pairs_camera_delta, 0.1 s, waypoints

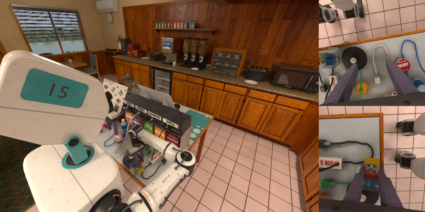R -128 358 853, 0 86 51, -75 34 -57, 29. L -320 171 916, -1 86 52, -77 -34 54, 66. Base. Camera 900, 1 -86 -52

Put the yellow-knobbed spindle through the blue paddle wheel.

R: position x=-2 y=+3 z=+4 rotation rx=+0.2 ry=+0.1 rz=+0.1 grip=-29 | L: position x=+0 y=+0 z=+0 rotation rx=+0.1 ry=-0.6 rz=-0.5 | base forward=+0 left=+0 turn_left=+0.0
